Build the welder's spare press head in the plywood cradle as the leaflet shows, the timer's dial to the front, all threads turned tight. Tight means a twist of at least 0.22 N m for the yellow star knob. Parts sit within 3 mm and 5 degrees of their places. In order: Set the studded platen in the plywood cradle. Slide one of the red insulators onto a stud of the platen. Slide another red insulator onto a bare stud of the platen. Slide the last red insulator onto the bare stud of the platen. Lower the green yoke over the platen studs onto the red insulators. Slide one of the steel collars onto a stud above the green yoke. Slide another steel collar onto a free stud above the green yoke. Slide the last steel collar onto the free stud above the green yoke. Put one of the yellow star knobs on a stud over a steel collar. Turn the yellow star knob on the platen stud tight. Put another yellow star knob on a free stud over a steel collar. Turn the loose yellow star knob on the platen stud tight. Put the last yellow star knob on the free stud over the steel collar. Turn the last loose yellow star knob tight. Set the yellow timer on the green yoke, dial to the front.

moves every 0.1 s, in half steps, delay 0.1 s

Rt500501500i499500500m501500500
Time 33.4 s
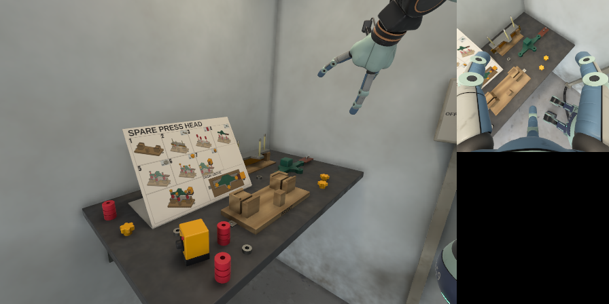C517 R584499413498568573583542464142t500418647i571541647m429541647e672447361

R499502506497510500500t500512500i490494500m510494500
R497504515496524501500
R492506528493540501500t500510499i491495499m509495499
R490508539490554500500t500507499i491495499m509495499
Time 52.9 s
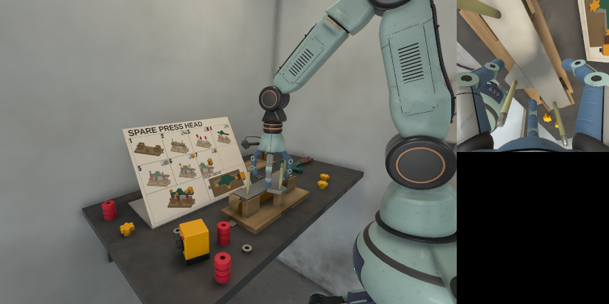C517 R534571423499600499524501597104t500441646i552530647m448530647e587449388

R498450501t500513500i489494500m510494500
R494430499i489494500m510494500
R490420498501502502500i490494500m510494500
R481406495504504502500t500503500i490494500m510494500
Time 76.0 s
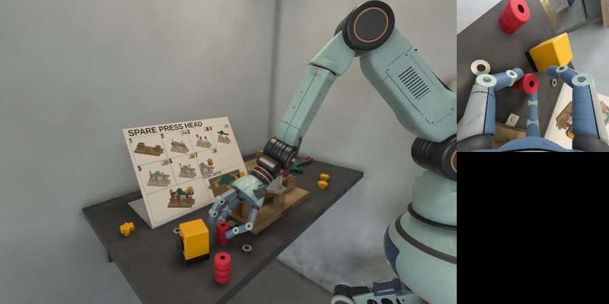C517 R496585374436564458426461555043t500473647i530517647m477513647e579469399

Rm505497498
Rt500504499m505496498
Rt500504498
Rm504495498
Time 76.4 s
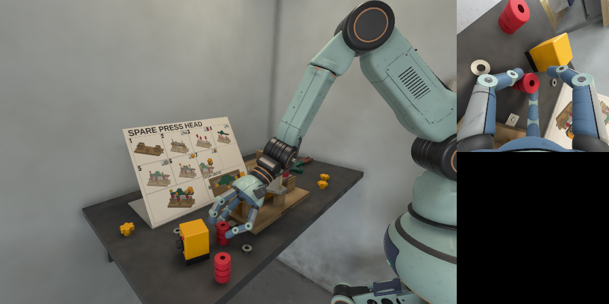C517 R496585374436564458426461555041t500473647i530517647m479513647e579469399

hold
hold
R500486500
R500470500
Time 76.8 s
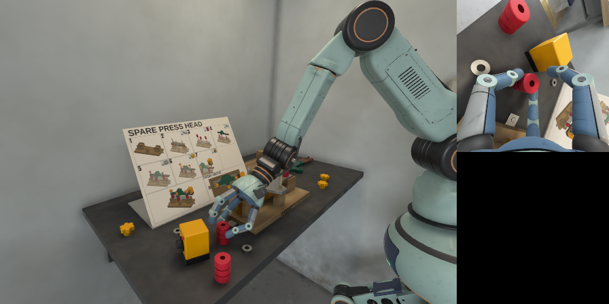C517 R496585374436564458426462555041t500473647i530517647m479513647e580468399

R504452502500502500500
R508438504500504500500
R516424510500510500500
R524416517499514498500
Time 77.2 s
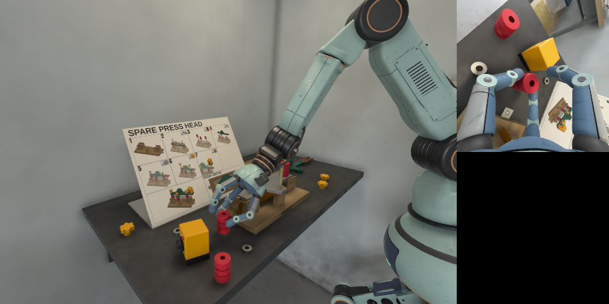C517 R497573375435564460427461557041t500473647i530517647m479513647e590460397

R532414523499520498500
R538416531500524500500
R539420538500524500500
R534424547500522500500
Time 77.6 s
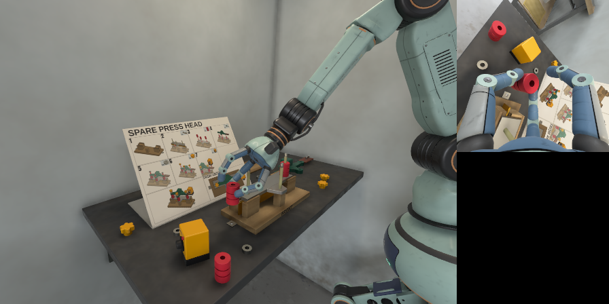C517 R504555381429564470437462568041t500473647i530517647m479513647e611450395

R521430558502516499500
R514440564502510499500
R508458560500506500500
R506476552500504500500
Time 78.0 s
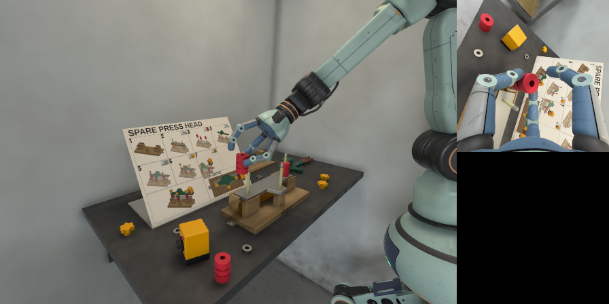C517 R509540394426564478445462574041t500473647i530517647m479513647e623447393

R503500532
R500516510
R498516501
hold
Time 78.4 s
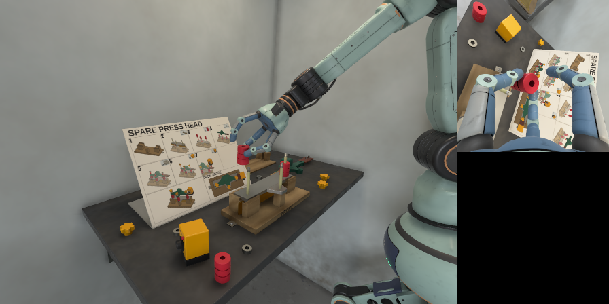C517 R509540400426564479445462574041t500473647i530517647m479513647e622447394

hold
hold
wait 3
R510506512497500500500
R520510525494500499500
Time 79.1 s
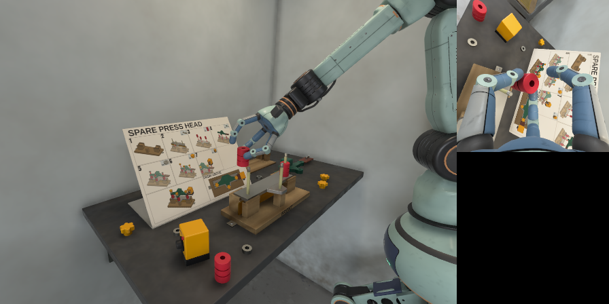C517 R509541400426564479445462574041t500473647i530517647m479513647e622447394

R522510526
R518510522497500500500
R513512513
R507512505
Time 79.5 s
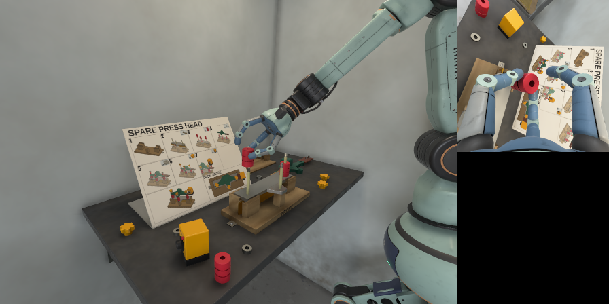C517 R514543405426564477445464576041t500473647i530517647m479513647e622448394

R501512502
R500514500
R500520500
R500530500
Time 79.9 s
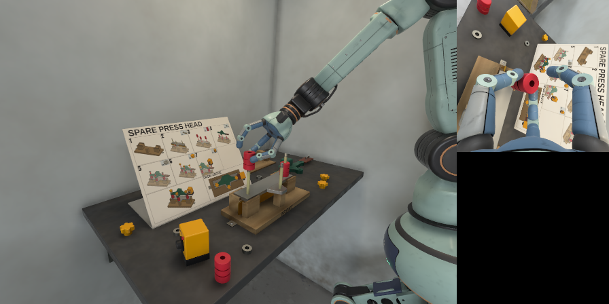C517 R514546405426564477445464576041t500473647i530517647m479513647e619448395

R500548500
R500558500
R500562500
R500558500
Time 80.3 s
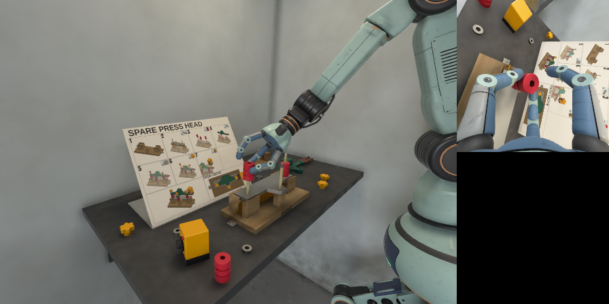C517 R514557405427564477445464576041t500473647i530517647m479513647e611451399

R503544500
R502528499
R500514500
hold
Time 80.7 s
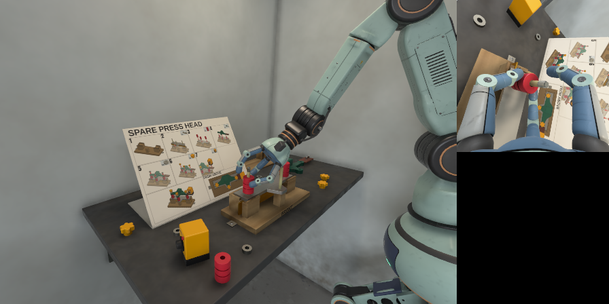C517 R514566405427564477445464576041t500474646i530517647m479513647e605453401

hold
R503498500498500501500
hold
hold
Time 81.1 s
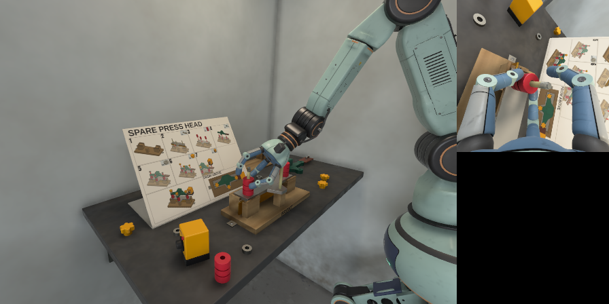C517 R514566405426564477445464576041t500474646i530517647m479513647e605454401

Rt500500501m500499500
R500500500t500500501m500499500
Rt500499500i501501500m499500500
R503496500t500497499i503502500m498501500
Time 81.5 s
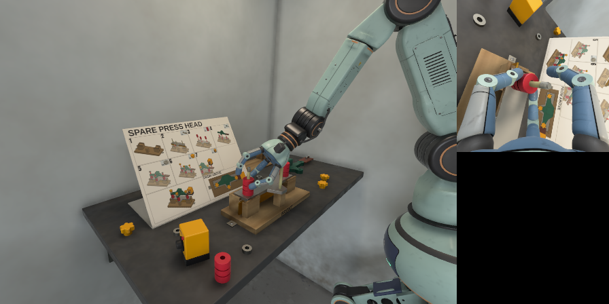C517 R514566405427564477445465576043t500473647i530517647m478513647e605454401

R501482502t500495499i505503500m496502500
R501466502t500494500i502501500m492504500
R500456500i498499500
R499456498m496502500
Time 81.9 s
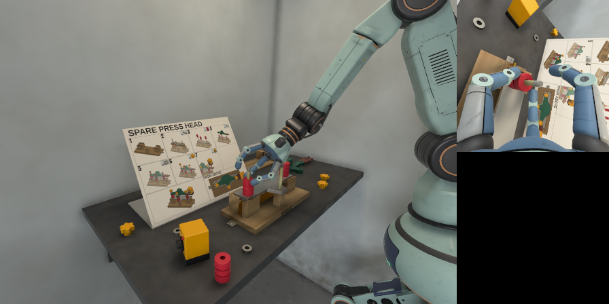C517 R514560406426564477445464576054t500467647i533519647m471517647e610451399

R499470498t500499500
hold
hold
hold
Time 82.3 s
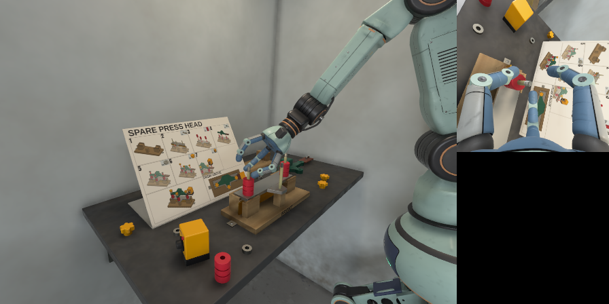C517 R514556405426563477445465576054t500466647i531518647m470517647e613450398

Rt500488500i510506500m489506500
Rt500476500i520512500m479512500
Rt500466500i529516500m471517500
Rt500463499i532518499m468518499
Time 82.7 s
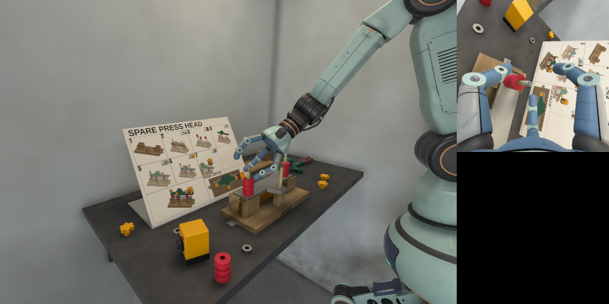C517 R514556405426563477445464576098t500442648i549528648m452528648e613450398

Rt500479500i522513499
Rt500491500
Rt500495499
Rt500496499m499501500
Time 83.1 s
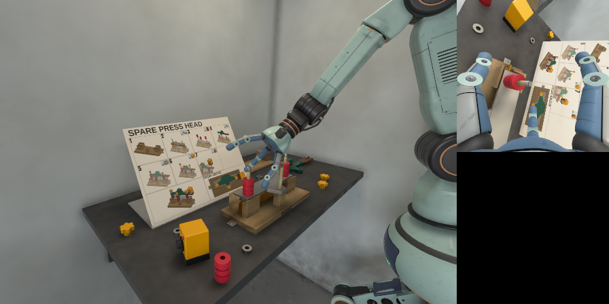C517 R514556405426563477445464576142t500419647i571541647m430540647e613450398

Rt500498499
R497492500500498500500t500513500i490494500m511494500
R489480496502494499500m510494500
R481470487502490499500t500511500i491494500m509495500
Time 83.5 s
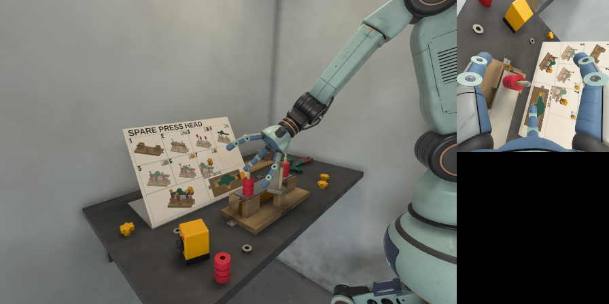C517 R513554405427564475444464575129t500428647i563536647m438536647e613450398

R477466475500486497500t500507499i491495499m509495499
R474472462502482496500t500506500i490494500m509495500
R477482449503478497500t500505500i490494500m509494500
R478494438503478497500t500506500i490494500m510494500
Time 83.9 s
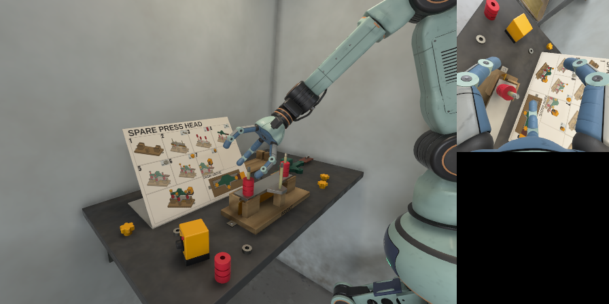C517 R508548397432566467434464566107t500436647i552530647m448530647e613450397

R483508429503480497500t500507500i490494500m510494500
R489520426503482497500t500508500i490494500m510494500
R494530427502482499500t500508500i490494500m510494500
R496536429502484499500t500508500i490494500m510494500
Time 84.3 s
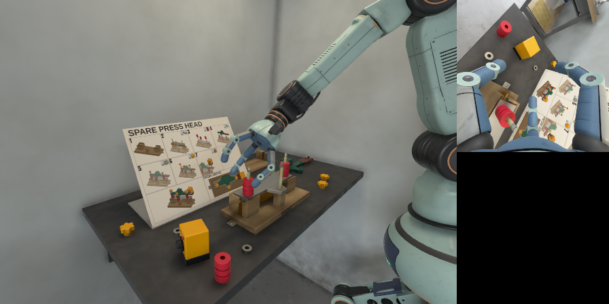C517 R506552381439568460425464555082t500445647i540523647m460523647e608451396

R497540427502486499500t500508500i490495500m510494500
R497540430502486499500t500509500i495498500m505498500
R497542430503486497500t500512500i496498500m504498500
R498540434502486499500t500512500
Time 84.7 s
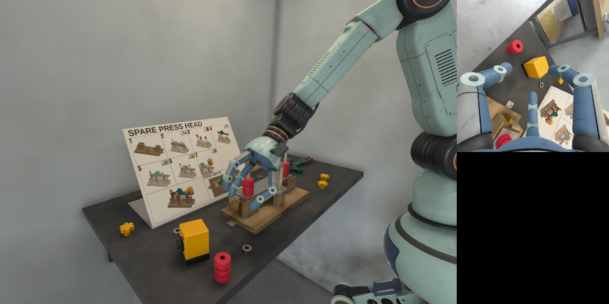C517 R505561365444570455419465546062t500457647i532519647m468519647e600454394

R496538441502488499500t500503499i493496498m507496498
R492536452502492499500t500510497i483490494m517490494
R490536462500494500500t500504499i496497499m504497499
R490530472500496500500t500511498i493496498m507496498
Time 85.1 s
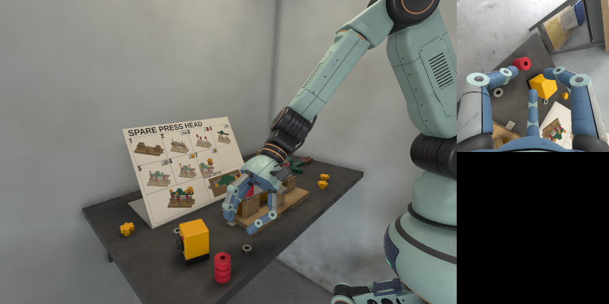C517 R504569354448571452415465540037t500467645i520512643m479512644e592458391

R490522482t500498502i510506503m491505503
R492514491
Rm492505502
R500502500
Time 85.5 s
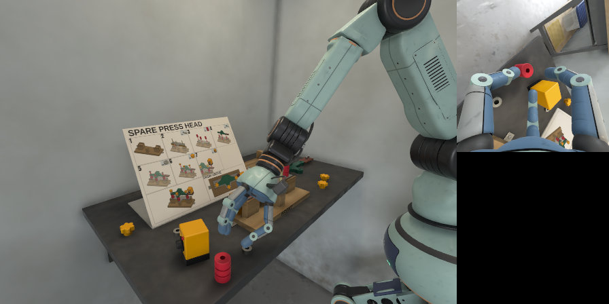C517 R502573351448571452415465539051t500466647i529517646m472516646e588461390

hold
hold
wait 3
R492512494
R485524489
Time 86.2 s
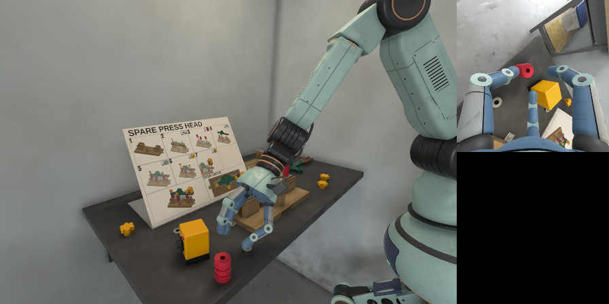C517 R502573351448571452415465539053t500466647i530518646m470517646e587461390

R483530486
R483532486
R483532486
R484530487
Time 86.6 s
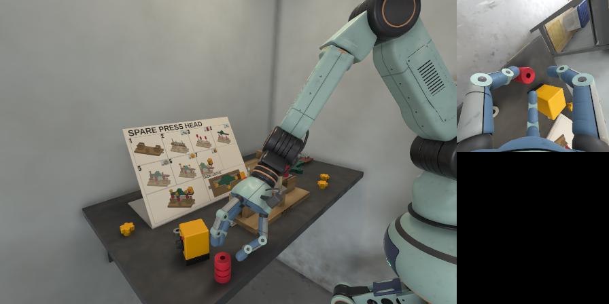C517 R498580348448571452415465539053t500466647i530518646m470517646e581466388

R487526490
R491520492
R495510494
hold
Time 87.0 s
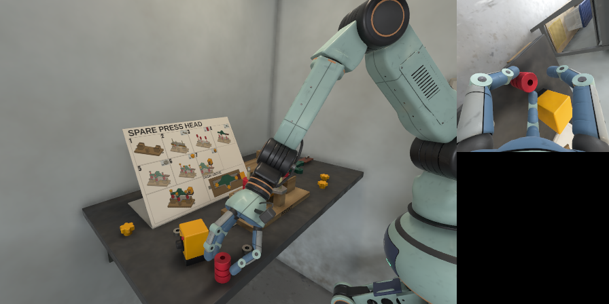C517 R496585346448571452415465539053t500466647i530518646m470517646e577469387

hold
hold
Rt500508500m508495500
hold
Rm507496500
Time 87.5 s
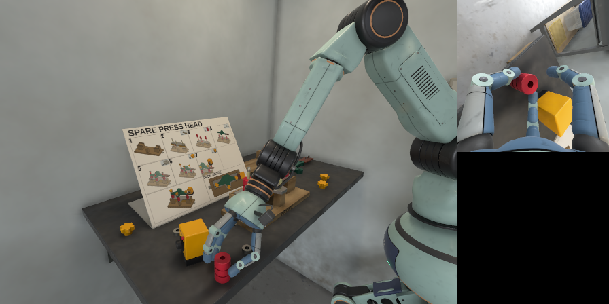C517 R496585346448571452415465539045t500471647i530518646m475514647e577469387

hold
Rt500503499m505497500
Rm506496499
Rt500505498m507494498
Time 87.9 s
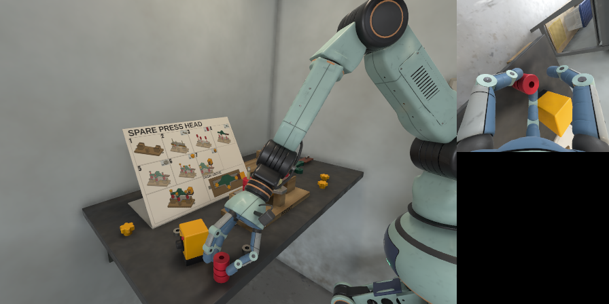C517 R496585346448571452415465539043t500473647i530518646m478514648e577469387

Rm507493497
Rt500506497m506492496
hold
hold
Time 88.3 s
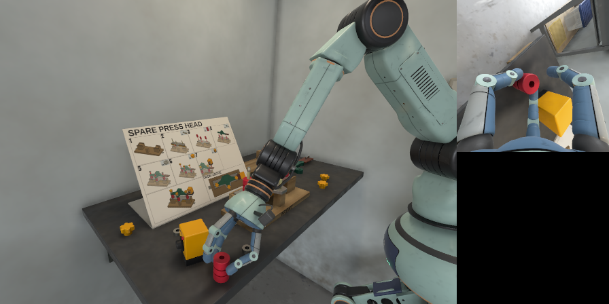C517 R496585346448571452415465539042t500473646i530518646m480513647e577469387

hold
R501482502
R504466505
R514450520
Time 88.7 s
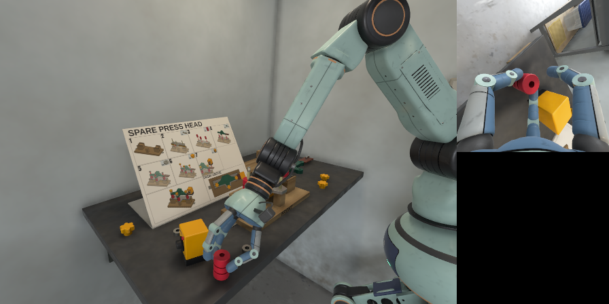C517 R496582346448571452415465539042t500473646i530518646m480513647e579467387

R523442538500502500500
R537444560500504500500
R546450578500504500500
R550452586500504500500
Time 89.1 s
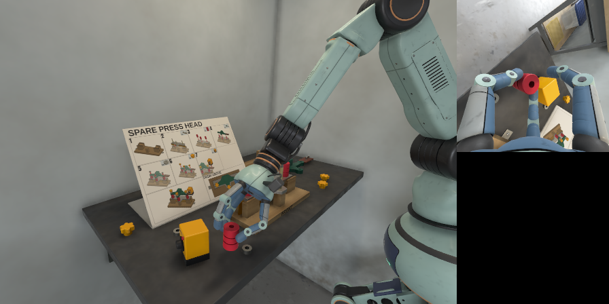C517 R503570358447570453416464541042t500473646i530518646m480513647e592458393

R551452587500504497500
R551454585500504497500
R553454586500504500500
R553454586500504500500
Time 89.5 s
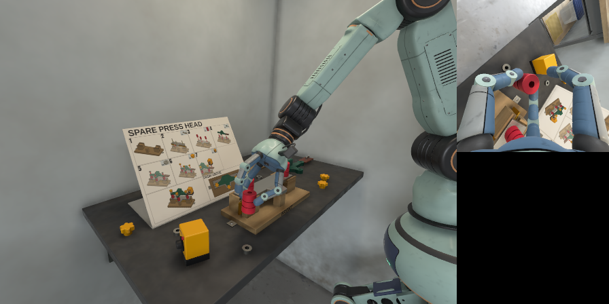C517 R514559377445570454417464544042t500473646i530518646m480513647e608452396

R550452586
R550452586502504499500
R550454586
R550454586500504500500
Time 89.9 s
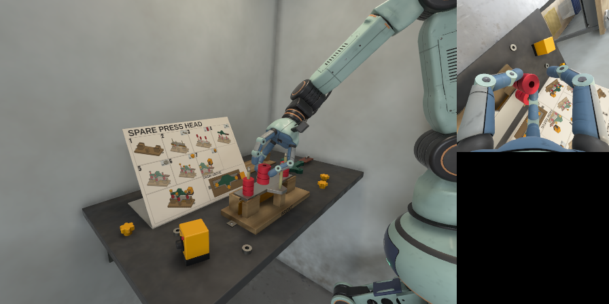C517 R525549396444571456419464546042t500473646i530518646m480513647e620448395

R551452587499506498500
R550452586
R547454586502504499500
R542472577
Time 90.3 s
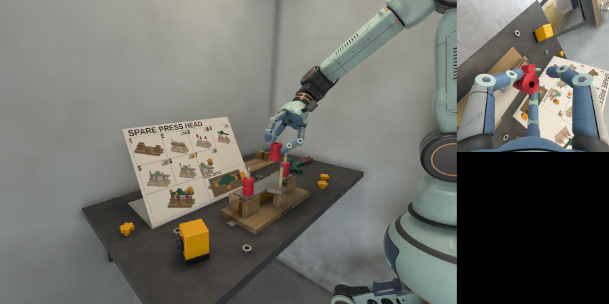C517 R537538415443571458420465549042t500473646i530518646m480513647e626447392

R534492560500502500500
R520512538500502500500
R508522516
R501518504
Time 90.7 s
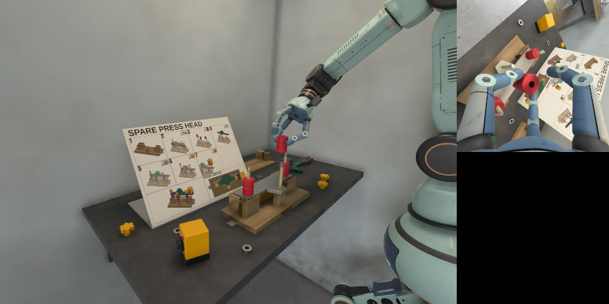C517 R542540424443571459421465550042t500473646i530518646m480513647e624447393

R500508500
hold
hold
hold
hold
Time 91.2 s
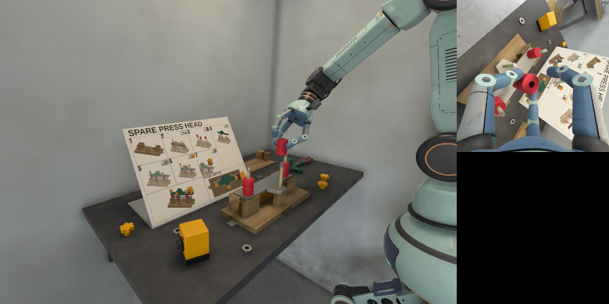C517 R542541424443571459421465550042t500473646i530518646m480513647e623447394

hold
R497506484499500498500
R495510468497500497500
R495512463499500496500
R496512467
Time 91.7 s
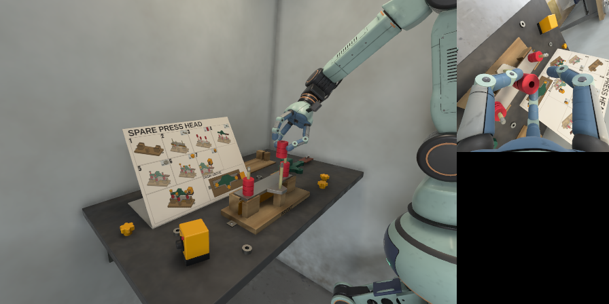C517 R541542418444572458420467550042t500473646i530518646m480513647e624447393

R498512478499500498500
R500512490
R500512497
R500514500
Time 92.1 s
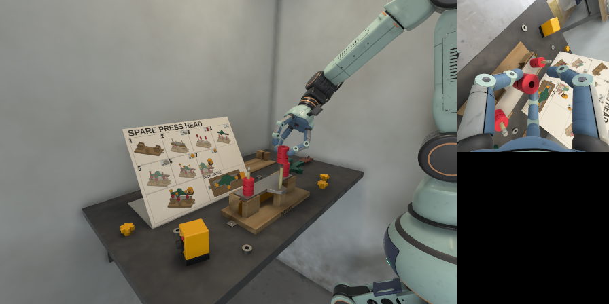C517 R540545415445572458420467550042t500473646i530518646m480513647e624447393

R500520500
R500528500
R500544500
R500558500
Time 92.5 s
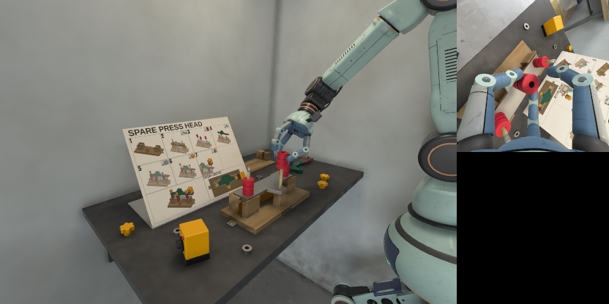C517 R540552415445572458420467550042t500473646i530518646m480513647e621448396

R500564500
R500560500
R502546499
R502530499
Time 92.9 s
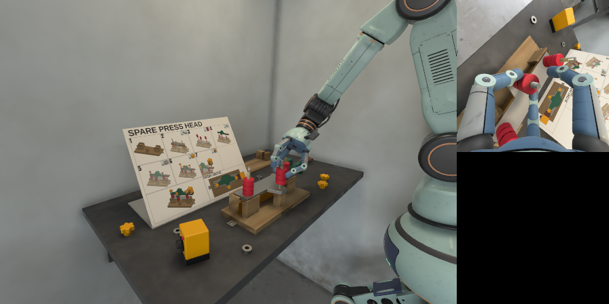C517 R540564415445572458420468550042t500473646i530518646m480513647e613451403

R500514500
hold
R500500500
hold
Rt500501501m499499500
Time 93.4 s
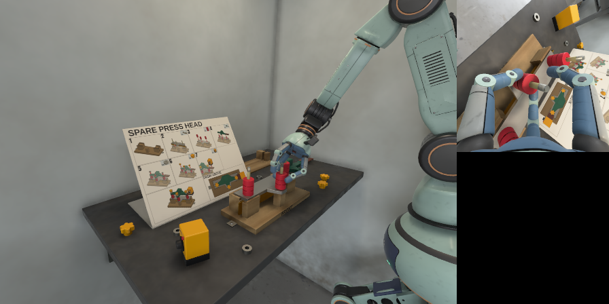C517 R540566415445572458420467550042t500473646i530518646m480513647e612452404

Rt500501500m499500500
Rt500499500i501501500
Rt500497499i503502500m498501500
R500496500t500496499i504502500m497502499
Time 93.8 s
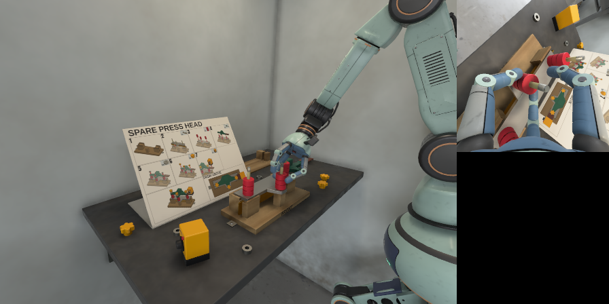C517 R540566415445572458420467550045t500471646i531518646m478514647e612452404

R500482500i501500500m497502500
R500466500t500497500i497498500m493503500
R501456502i497498500
R500456500t500498501
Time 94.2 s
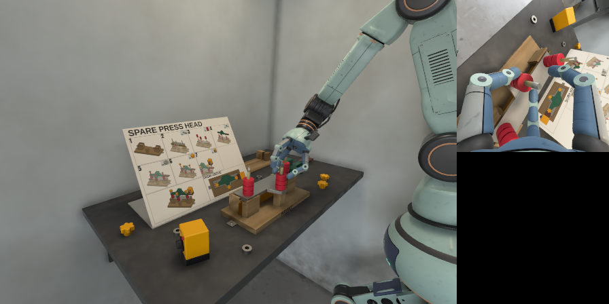C517 R541560415445572458420467550052t500467646i531518646m472517647e616450401

R500472500
hold
hold
hold
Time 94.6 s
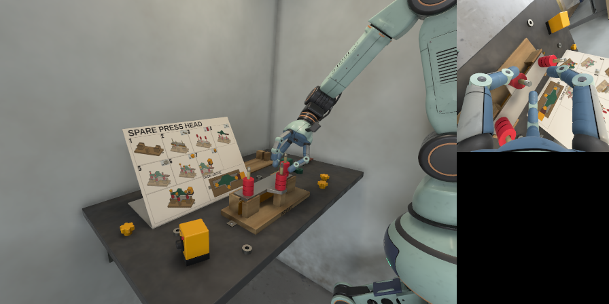C517 R541556415445572458420467550053t500466647i530517646m470518647e618449399

R500500500t500488500i510506500m490506500
Rt500476500i521512500m479512500
Rt500466500i529517500m471516500
Rt500463499i532519499m468518499
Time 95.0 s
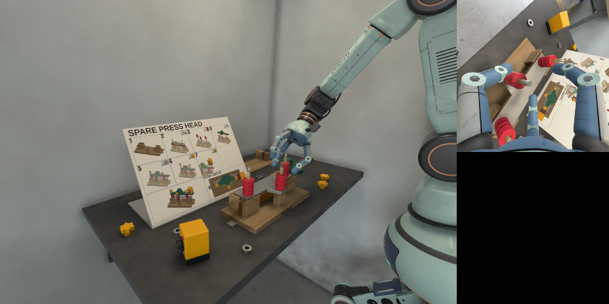C517 R541556415445572458420467550097t500442647i548528647m452528648e618449399

Rt500479500i523513499
Rt500491500m488507499
Rt500495500
Rt500496499
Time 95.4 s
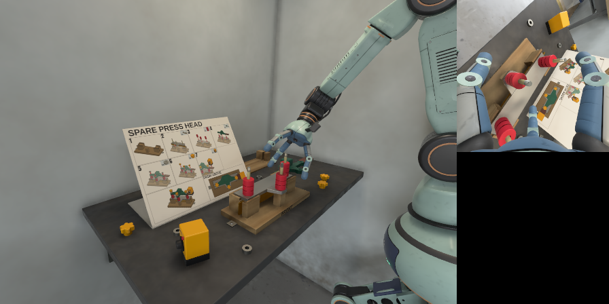C517 R541556415445572458420467550142t500419647i571541646m429541647e618449399

Rt500498499
R502494512500500497500t500513500i489494501m510494500
R503486532502502493500t500513500i489494500
R502478553504502489500t500511499i490494499m509495499
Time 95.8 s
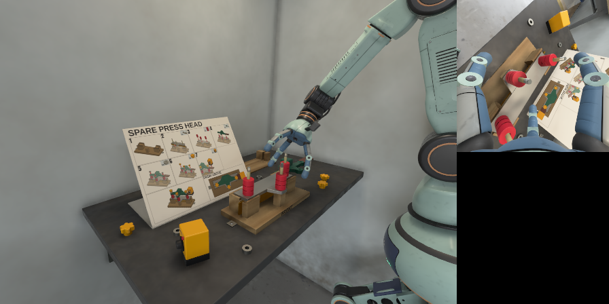C517 R541555418446573459419469550129t500428647i563536647m437536647e618449399

R505472569504502486500t500507499i491495499m509495499
R509470583506502482500t500506500i490494500m510494500
R513470598506504479500t500505500i489494500m510494500
R517476605507506476500t500506500i495497500m504497500
